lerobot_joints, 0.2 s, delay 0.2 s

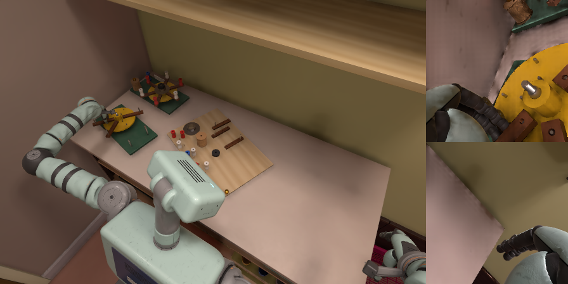R joints -66 89 133 104 155 -123 59, 324 -456 332, 0 0 -100, 100 0 0, 81, tips 13 -10 103, 18 89 104, 3 90 105. L joints 124 129 -113 96 90 -69 69, 417 681 63, 0 2 -100, -61 -79 -1, 13, tips 13 -27 105, 20 -52 105, 5 -52 105. Torso joints 112. Base. Camera 25 -220 919, 51 35 -79, 53 -84 -3
{"right_j1.pos": -66.1, "right_j2.pos": 88.6, "right_j3.pos": 133.4, "right_j4.pos": 103.6, "right_j5.pos": 155.4, "right_j6.pos": -123.2, "right_j7.pos": 58.6, "right_grip.pos": 100, "right_thumb_x.pos": 12.6, "right_thumb_y.pos": -10.3, "right_thumb_z.pos": 103.3, "right_index_x.pos": 17.8, "right_index_y.pos": 89.0, "right_index_z.pos": 104.3, "right_middle_x.pos": 3.4, "right_middle_y.pos": 89.6, "right_middle_z.pos": 105.3, "left_j1.pos": 123.7, "left_j2.pos": 129.3, "left_j3.pos": -113.4, "left_j4.pos": 95.6, "left_j5.pos": 89.7, "left_j6.pos": -69.1, "left_j7.pos": 68.8, "left_grip.pos": 16, "left_thumb_x.pos": 12.9, "left_thumb_y.pos": -26.6, "left_thumb_z.pos": 104.8, "left_index_x.pos": 19.7, "left_index_y.pos": -52.1, "left_index_z.pos": 104.8, "left_middle_x.pos": 5.4, "left_middle_y.pos": -51.6, "left_middle_z.pos": 105.0, "t1.pos": 111.8, "forward.pos": 0.0, "left.pos": 0.0, "turn_left.pos": 0.0}

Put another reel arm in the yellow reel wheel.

{"right_j1.pos": -66.0, "right_j2.pos": 88.6, "right_j3.pos": 133.2, "right_j4.pos": 103.6, "right_j5.pos": 155.4, "right_j6.pos": -123.1, "right_j7.pos": 58.6, "right_grip.pos": 100, "right_thumb_x.pos": 12.6, "right_thumb_y.pos": -10.3, "right_thumb_z.pos": 103.3, "right_index_x.pos": 17.8, "right_index_y.pos": 89.0, "right_index_z.pos": 104.3, "right_middle_x.pos": 3.4, "right_middle_y.pos": 89.6, "right_middle_z.pos": 105.3, "left_j1.pos": 121.4, "left_j2.pos": 127.9, "left_j3.pos": -111.3, "left_j4.pos": 100.1, "left_j5.pos": 87.8, "left_j6.pos": -80.8, "left_j7.pos": 92.1, "left_grip.pos": 0, "left_thumb_x.pos": 14.3, "left_thumb_y.pos": -38.9, "left_thumb_z.pos": 101.4, "left_index_x.pos": 19.2, "left_index_y.pos": -47.4, "left_index_z.pos": 103.3, "left_middle_x.pos": 5.4, "left_middle_y.pos": -45.0, "left_middle_z.pos": 102.2, "t1.pos": 112.1, "forward.pos": 0.0, "left.pos": 0.0, "turn_left.pos": 0.0}
